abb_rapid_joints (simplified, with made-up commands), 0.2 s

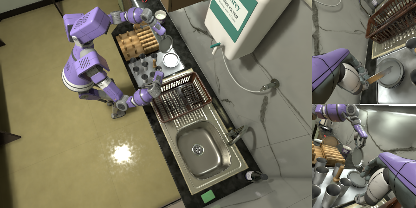R joints 42 41 26 100 92 -96 -35, 457 -332 1054, 17 40 -90, 64 65 41, 42, tips 15 18 125, 24 75 125, 7 75 125, -10 40 66. L joints 95 15 -52 78 61 -72 -16, 626 -31 1065, 24 2 -97, -46 88 -10, 0, tips 15 -40 123, 23 -54 125, 6 -55 125, -10 -43 56. Torso joints 449. Base. Camera 203 -968 2293, 12 33 -94, 92 -39 -2
T_ROB_R: MoveAbsJ [42.3,41.3,26.1,100.5,91.6,-95.8,-34.6], v10, fine, tool0;
T_ROB_R: g_MoveTo 42.1;
T_ROB_R: Set_thumb [15.1,18.3,124.6];
T_ROB_R: Set_index [23.9,75.4,125.2];
T_ROB_R: Set_middle [6.6,75.4,125.4];
T_ROB_R: Set_ring [-9.9,40.4,65.6];
T_ROB_L: MoveAbsJ [95.3,15.2,-52.2,78.3,60.8,-72.0,-15.9], v10, fine, tool0;
T_ROB_L: g_MoveTo 0.0;
T_ROB_L: Set_thumb [14.5,-40.3,123.1];
T_ROB_L: Set_index [22.8,-54.3,124.9];
T_ROB_L: Set_middle [6.2,-55.2,125.0];
T_ROB_L: Set_ring [-10.4,-42.7,55.9];
Set_torso [448.7];
Set_base [0.0,0.0,0.0];

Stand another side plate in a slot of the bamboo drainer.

T_ROB_R: g_MoveTo 42.3;
T_ROB_R: Set_thumb [15.2,18.4,124.7];
T_ROB_R: Set_middle [6.6,75.3,125.4];
T_ROB_R: Set_ring [-9.9,40.6,64.8];
T_ROB_L: MoveAbsJ [95.7,22.9,-53.1,89.3,60.5,-78.2,-17.6], v300, fine, tool0;
T_ROB_L: Set_thumb [15.7,-49.4,120.0];
T_ROB_L: Set_index [21.6,-47.6,122.3];
T_ROB_L: Set_middle [5.8,-49.8,122.3];
